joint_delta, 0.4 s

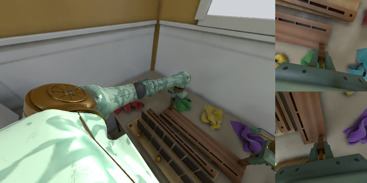R joints 85 17 -104 52 -112 83 -79, 595 -172 879, 1 0 -100, 100 1 1, 19. L joints 61 22 -44 55 84 -114 56, 591 272 877, 0 0 -100, -1 100 0, 19. Torso joints 364. Base. Camera 107 66 1406, 45 58 -68, 79 -61 0

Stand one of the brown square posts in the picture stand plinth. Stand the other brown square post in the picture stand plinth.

R497491499482504505488525 L504493497485495504493525
